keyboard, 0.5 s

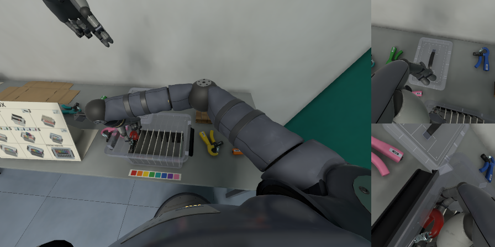R -242 491 290, 10 95 -28, 7 28 96, 53, tips 15 12 124, 25 79 125, 5 79 125, -11 43 56, -22 42 51. L -228 142 407, 51 85 -13, 46 -39 -80, 74, tips 15 -2 124, 24 -92 125, 6 -92 126, -10 -40 66, -22 -39 59. Base. Camera 621, 0 81 59, 100 0 0

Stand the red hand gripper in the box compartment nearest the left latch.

R> z24 thumb 0 -12 0 index -1 13 0 middle 1 12 0 ring 0 -2 5 little 0 -1 4
